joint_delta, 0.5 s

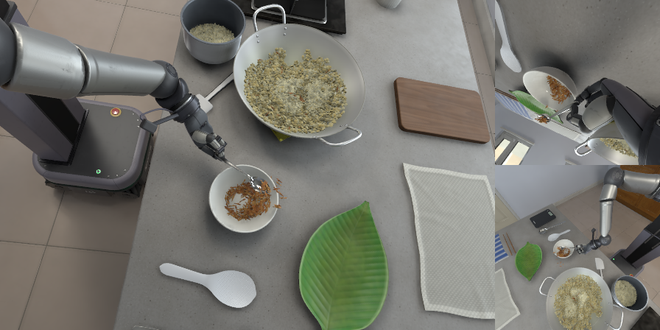R joints 112 43 30 107 27 62 136, 571 -298 98, 82 -57 4, 10 6 -99, 0, tips 15 32 90, 16 42 91, 5 38 52, -8 37 47. Torso joints 817. Camera 548 -543 682, 11 37 -92, 98 9 15

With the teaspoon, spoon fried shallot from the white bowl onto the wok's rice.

R500501499500498500500500t502510495i502491494r500500500
